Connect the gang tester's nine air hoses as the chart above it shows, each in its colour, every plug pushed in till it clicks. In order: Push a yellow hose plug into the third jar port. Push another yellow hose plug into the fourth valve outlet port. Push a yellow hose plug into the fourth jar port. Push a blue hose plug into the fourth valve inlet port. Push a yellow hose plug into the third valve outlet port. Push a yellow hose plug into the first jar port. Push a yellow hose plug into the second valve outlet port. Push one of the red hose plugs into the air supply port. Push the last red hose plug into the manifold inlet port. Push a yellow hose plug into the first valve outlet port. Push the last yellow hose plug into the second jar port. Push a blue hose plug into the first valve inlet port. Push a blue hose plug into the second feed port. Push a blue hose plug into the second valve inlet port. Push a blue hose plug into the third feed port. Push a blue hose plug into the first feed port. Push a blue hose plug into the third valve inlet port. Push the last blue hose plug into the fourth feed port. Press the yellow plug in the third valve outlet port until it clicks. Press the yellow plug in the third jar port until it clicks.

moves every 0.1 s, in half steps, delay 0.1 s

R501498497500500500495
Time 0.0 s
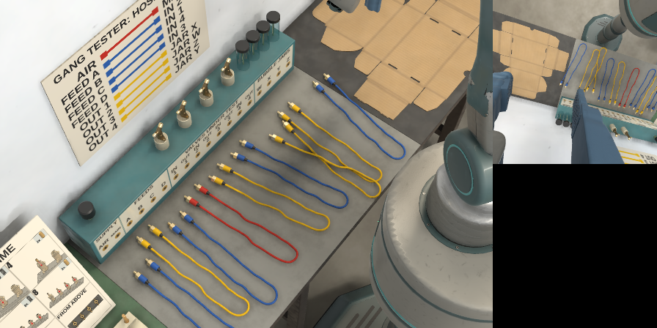C559 R558766506500600500436500423090e580642435

R493514495
R482538492500504500487
R470564487498506501500
R460582486499506503492
R457592486499506503500
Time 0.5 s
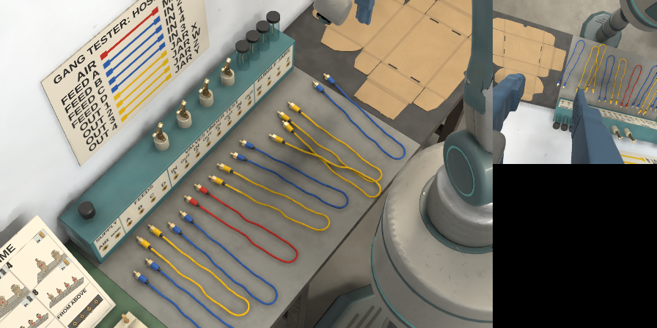C559 R554777504500600499433499425072e577644440

R457594486499508503493
R457596486499508503500
R456594484499508503492
R456594484501506502500
R456594484502506503492
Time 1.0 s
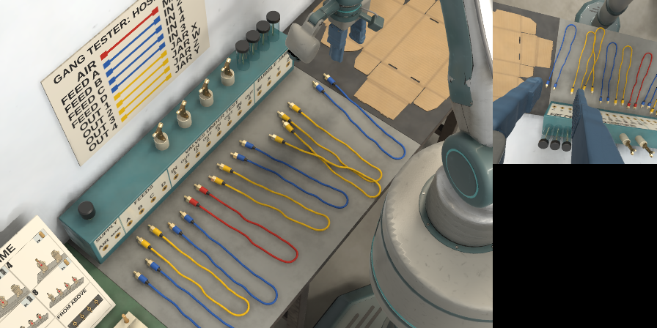C559 R542804501499600497428497430054e565657455

R456596484500508504500
R456594484499508503492
R455594487499508503500
R455596487500506504492
R455596487500506504500
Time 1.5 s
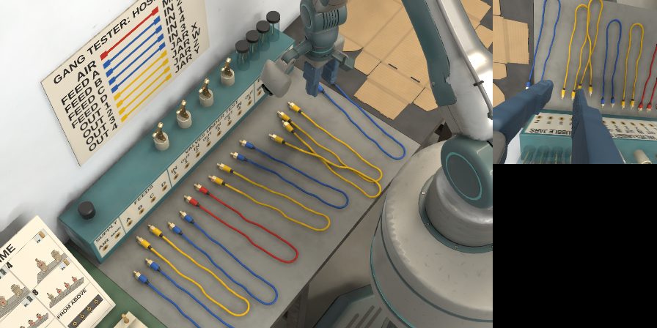C559 R529831498497600496424495436033e551676467

R455594487500508504496
R462582490
R472562491501504502500
R483536494501504502500
R493512495
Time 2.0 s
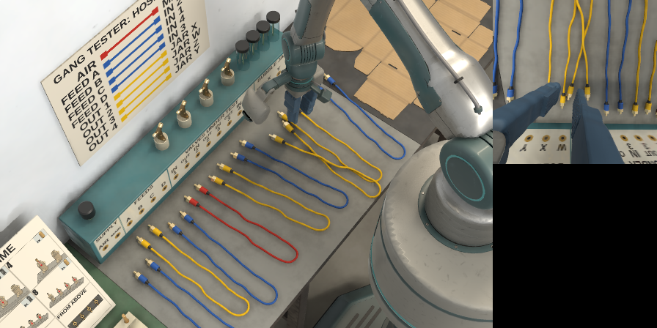C559 R519853495495600496420494440025e539696474

hold
hold
hold
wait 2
R501496497
hold
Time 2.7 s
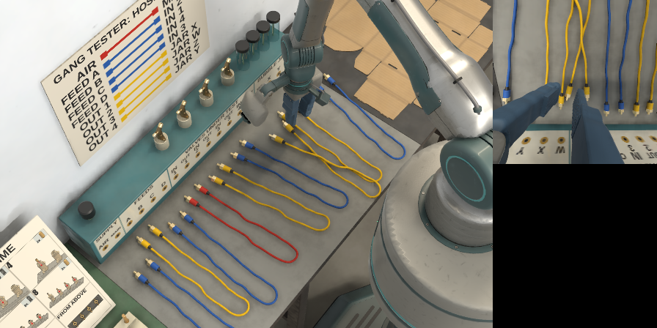C559 R519854495495600496420493440025e539698474

hold
R500500496500500500494
R497514495500496500500
R493532495500492500500
R494550497
R498558497
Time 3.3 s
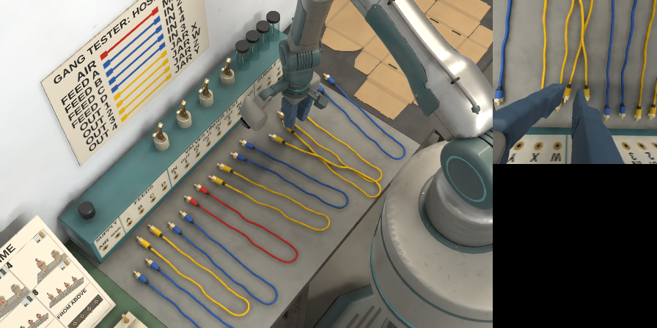C559 R518859495495600496422493437019e537702474

R501550497
R501534497
R501520497
R501512497
R501504497
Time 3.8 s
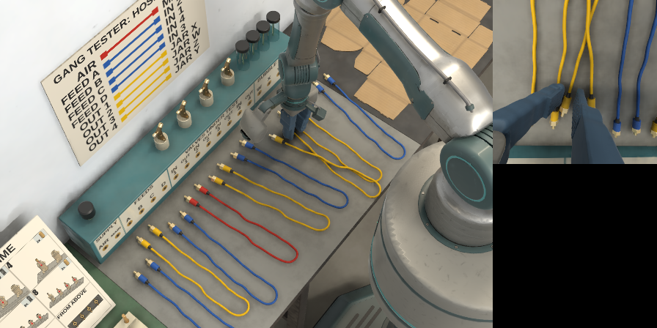C559 R518870494495600496422493437019e535713477

hold
hold
R502500496492500509496
R502500496483500519500
R501500497484500521500
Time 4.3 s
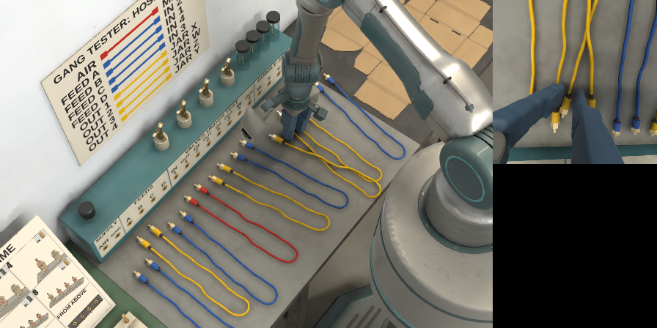C559 R518870494491599492422488438016e536714478

hold
R498500497
R498502497499500503485
hold
hold
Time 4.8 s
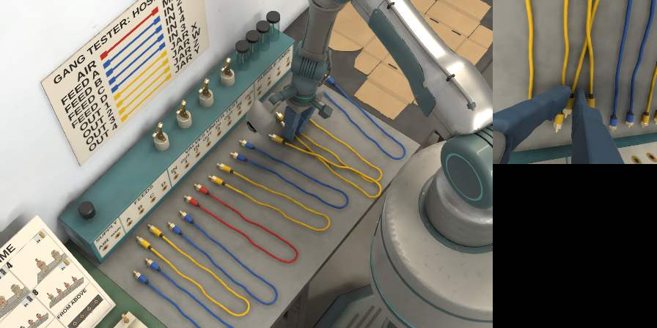C559 R518870494483598487424479439008e541715481

R501500497
hold
hold
R501500497500500500515
R501500497500500500509
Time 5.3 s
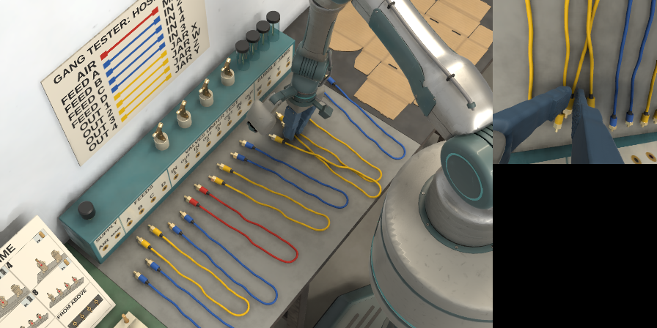C559 R518870494483598487424478439008e541715481

hold
hold
hold
R499504498
R496506498
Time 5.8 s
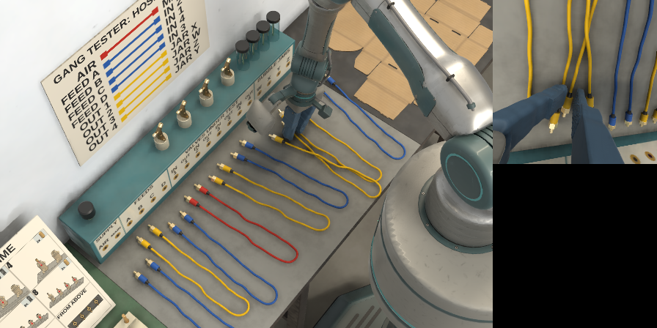C559 R517869494483598487424478439015e541715481

hold
hold
hold
hold
R497506499498500501484
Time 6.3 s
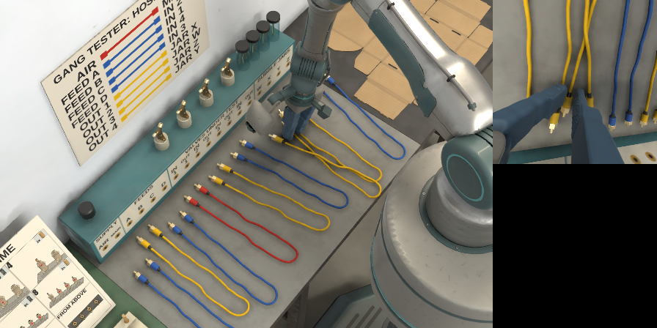C559 R517869494484598487424479439015e541715481

hold
hold
R499506498501498502500
hold
hold
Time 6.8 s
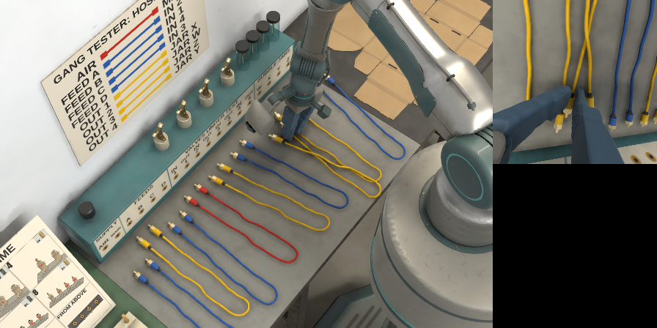C559 R517870494483598487424479438008e541715481

hold
hold
R500474496
R500444500
R503416512501498497500
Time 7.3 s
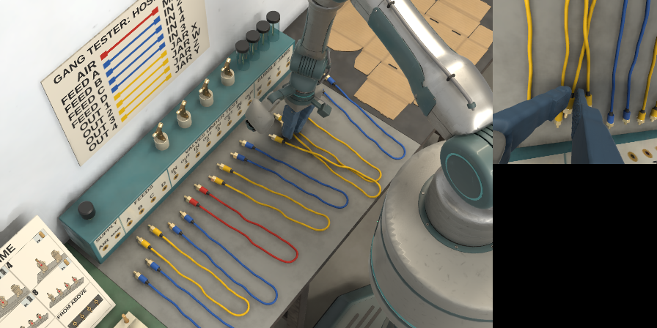C559 R517866494483598487424479438008e541713481

R508410530502494496500
R514438564507486492500
R517474594509480488500
R517502606509480488500
R515516598510482490500
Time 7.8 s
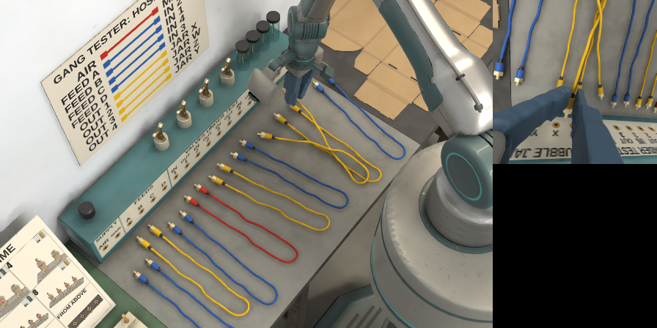C559 R519852511491599490431486429008e545701480

R504530567509488492500
R494538538
R492526514504498500500
R497508502
hold
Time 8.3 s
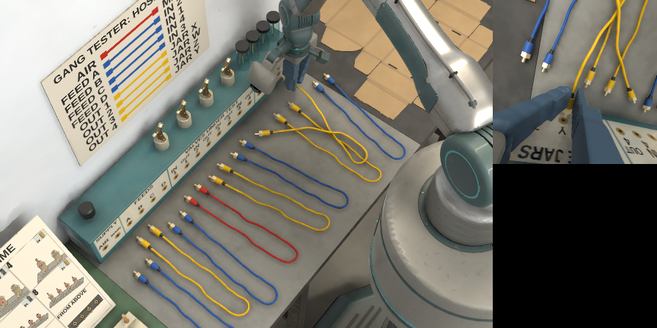C559 R520859525496600494436493424008e546713484

hold
R500496500495500496500
R501496502491500489500
R498496501
R497498499498500497500
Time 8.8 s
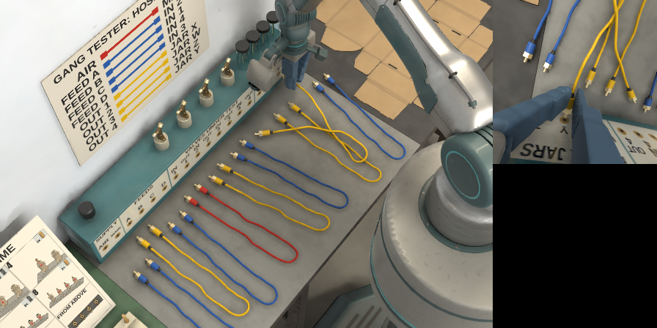C559 R520859525500600491436493424008e545715484

R495496503
R491496505
R488496507
R486498508
R485496511
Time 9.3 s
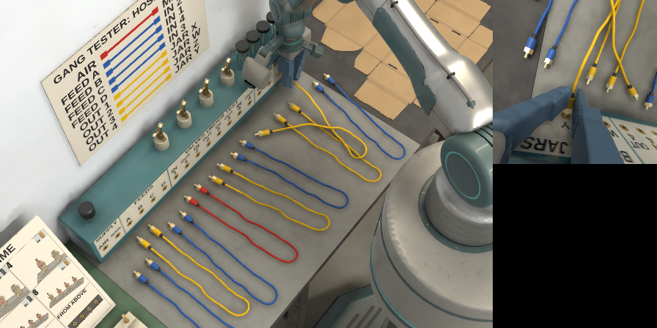C559 R518859527501599490435493424008e544717484

R485496511
R485496511
hold
hold
R496496500
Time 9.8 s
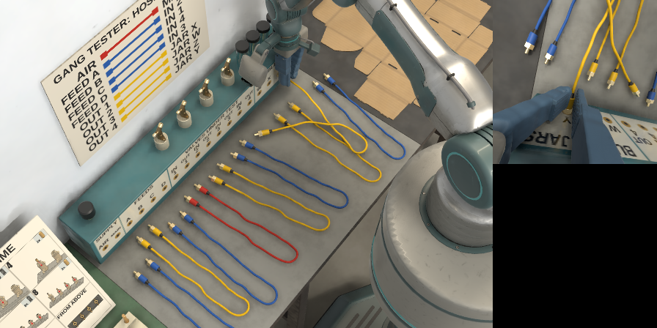C559 R516859528501599490435493424008e544719484

R499496498503500501514
R498496497501500502508
hold
R502496496
hold
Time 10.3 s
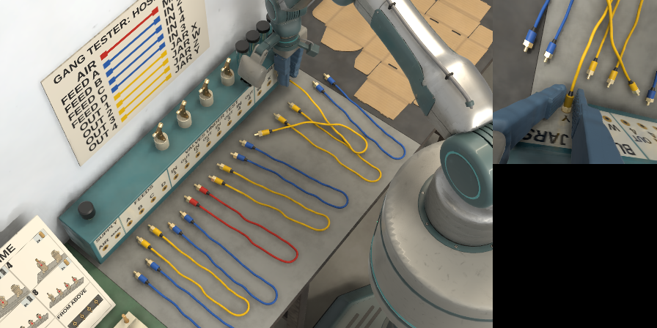C559 R516859528500600490435493424016e543718483

hold
R501494495
R502472492502498499500
R501452486502494499505
R496460472501482502500
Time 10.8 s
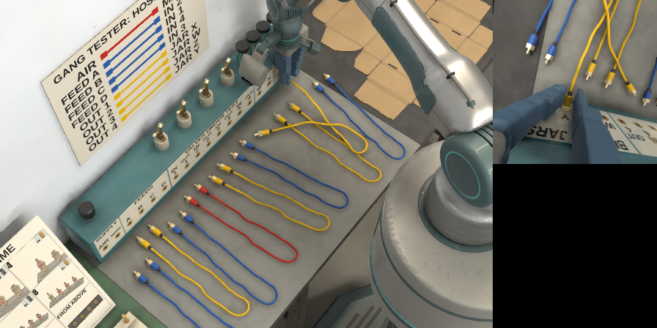C559 R516855527501600491436493423016e544716483

R490482459501470502503
R486496455501464502500
R483500454501462502500
R486500452501462502500
R485498453499462503503
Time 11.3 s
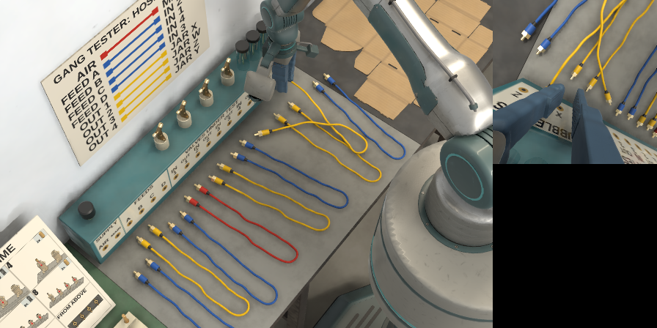C559 R513852517501600492462493408019e540708479

R485498453499464503500
R486500452499464503505
R486500452501464502500
R485500453501464502500
R485500453499464503500
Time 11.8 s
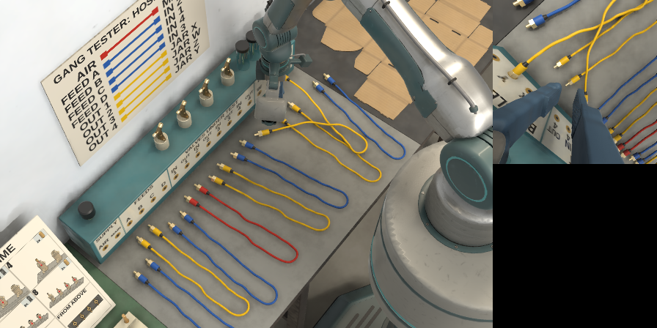C559 R509853504502600493496494400024e535704474

R487500454499464503500
R490498462499470503500
R493498472499478503505
R495498484
hold
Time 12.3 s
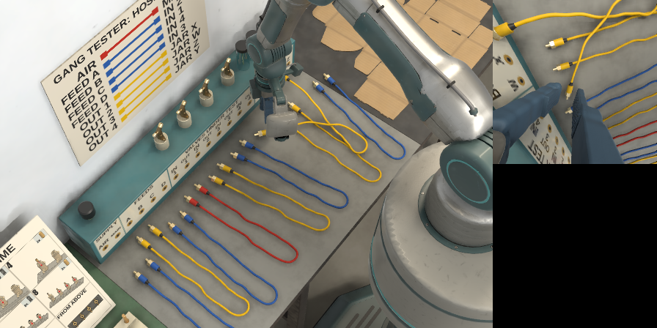C559 R506853495501600494524493403025e530702469

R502498499500500500497
hold
hold
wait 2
R501518497
R500538496500500500494
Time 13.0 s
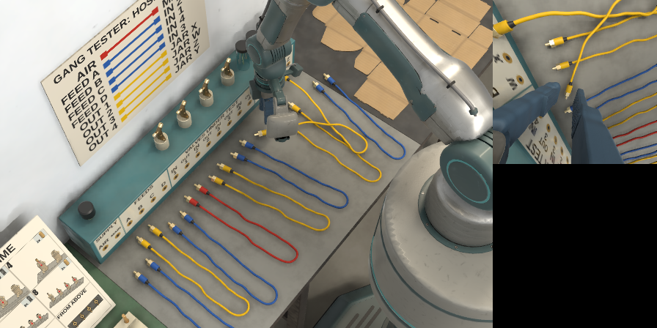C559 R506853495501600493524493403026e530702469

R499554494
R500558496500500500493
R500550496
R501534497
R502520496
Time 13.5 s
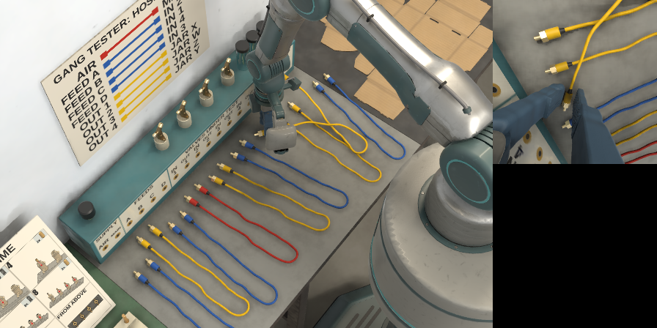C559 R505867494502600493524493403019e528714472

R502512496
R501504497
hold
hold
R501504497484498496496
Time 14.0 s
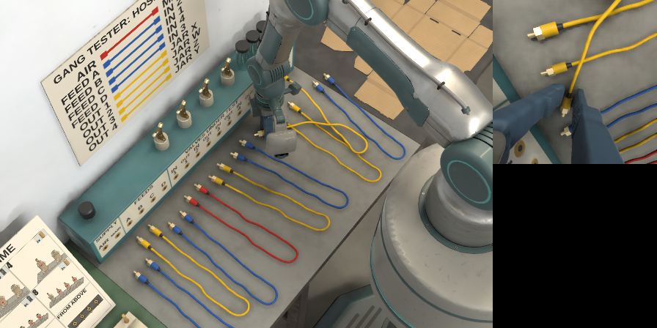C559 R506870494502600493524493403019e527717472

R501504497471498494500
R501504497479500496500
R502504499495500499483
hold
hold
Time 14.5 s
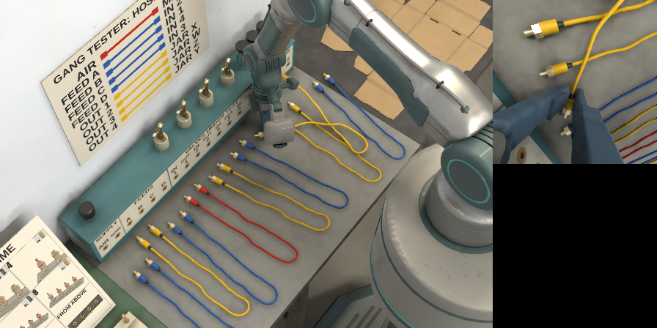C559 R506870494505598480524479405010e529721474

hold
hold
hold
R500474500
R500444500
R502414499500506500500
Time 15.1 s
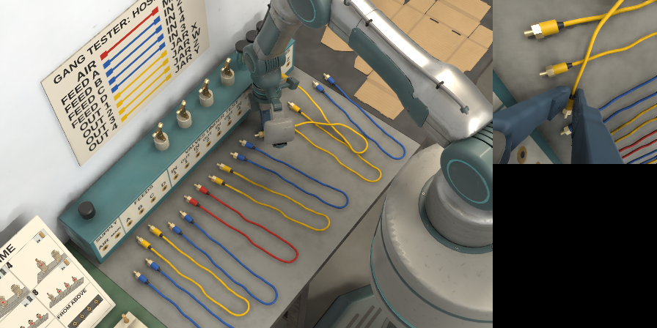C559 R506869494505598479524479405010e529720474

R502406499502514499500
R499434503503526501500
R498474504504534500500
R497496506504538500500
R496498509504538500500
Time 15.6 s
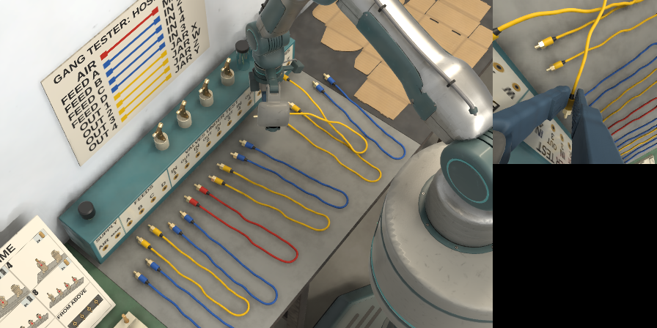C559 R505852495501598481507481402010e532704472

R498496508505538501500
R498496508507536500500
R497496506506536499500
R497498506506538499500
R497498506506538499500
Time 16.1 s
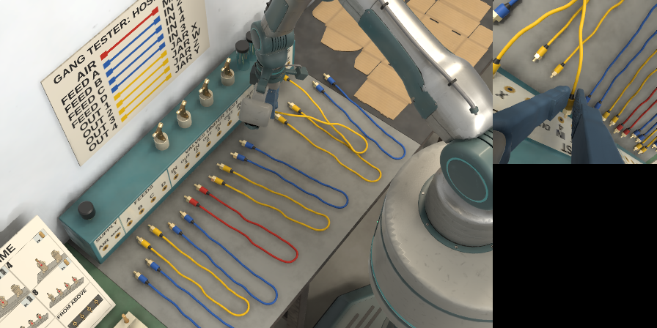C559 R504852498496599487472486405010e533702472

R499500505505538497500
R496506509505536497500
R493514511505534497500
R491530512503522498500
R488542511502512499500
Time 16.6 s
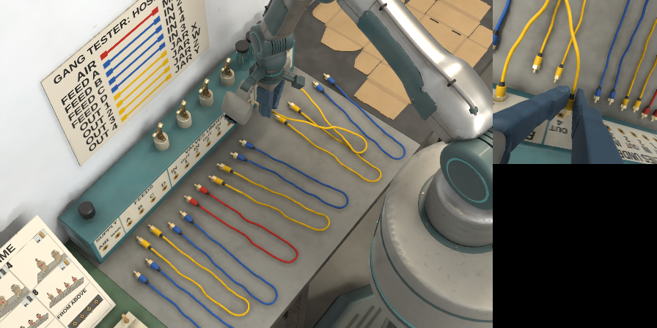C559 R503854501495600493440492420010e532704472

R491530505
R497506499503500501500
hold
hold
R502498499
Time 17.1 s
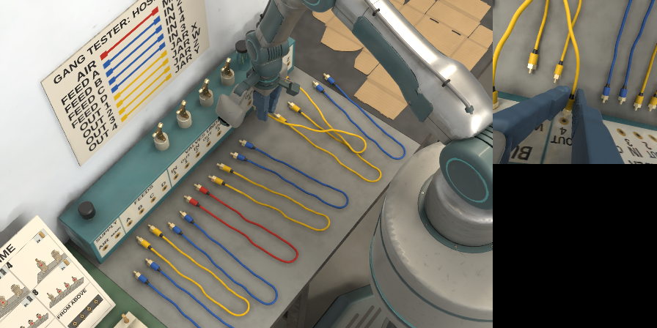C559 R501860502495600495436493423010e531709473

R500500500
R498500501
R495498503
R491498505
R490498506
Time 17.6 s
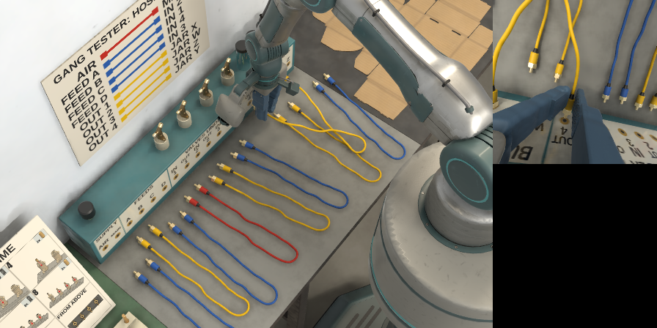C559 R501860503495600495436493423010e531710473

R488498507
R487496510
R485498511
R484498512
R485498511
